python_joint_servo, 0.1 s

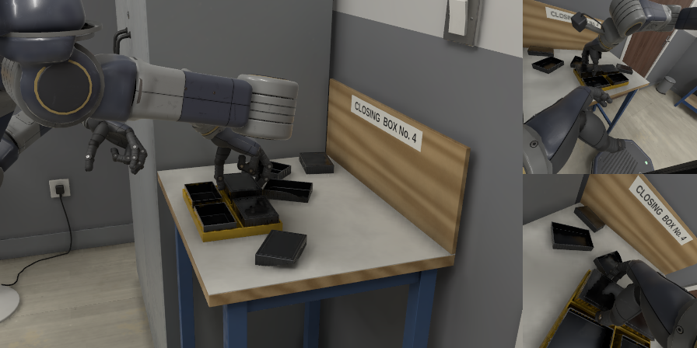R joints -3 76 -97 84 40 -89 103, 482 74 44, 1 0 -100, 98 -21 1, 67, tips 15 4 124, 24 86 125, 7 86 125, -10 43 56, -22 42 51. L joints -41 -22 80 115 88 -112 -15, 244 199 81, -38 -69 -62, -88 48 0, 77, tips 15 -1 124, 24 -92 125, 6 -92 125, -10 -40 66, -21 -39 60. Torso joints 578. Base. Camera -38 -952 514, 45 81 -37, 88 -48 1
right.servo_j([-0.047, 1.330, -1.694, 1.460, 0.693, -1.560, 1.802])
right.gripper.move(0.067)
right.move_thumb(0.015, 0.004, 0.124)
right.move_index(0.024, 0.086, 0.125)
right.move_middle(0.007, 0.086, 0.125)
right.move_ring(-0.010, 0.043, 0.056)
right.move_little(-0.022, 0.042, 0.051)
left.servo_j([-0.722, -0.378, 1.398, 2.006, 1.528, -1.953, -0.258])
left.gripper.move(0.077)
left.move_thumb(0.015, -0.001, 0.124)
left.move_index(0.024, -0.092, 0.125)
left.move_middle(0.006, -0.092, 0.125)
left.move_ring(-0.010, -0.040, 0.066)
left.move_little(-0.021, -0.039, 0.060)
torso.move(0.578)
base.move(0.000, 0.000, 0.000)

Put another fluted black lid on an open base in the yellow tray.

right.servo_j([-0.046, 1.342, -1.679, 1.469, 0.703, -1.576, 1.794])
right.gripper.move(0.074)
right.move_thumb(0.015, 0.001, 0.124)
right.move_index(0.024, 0.091, 0.125)
right.move_middle(0.007, 0.090, 0.125)
right.move_ring(-0.010, 0.043, 0.057)
left.move_thumb(0.015, 0.000, 0.124)
left.move_index(0.024, -0.093, 0.125)
left.move_middle(0.006, -0.093, 0.125)
left.move_ring(-0.010, -0.040, 0.065)
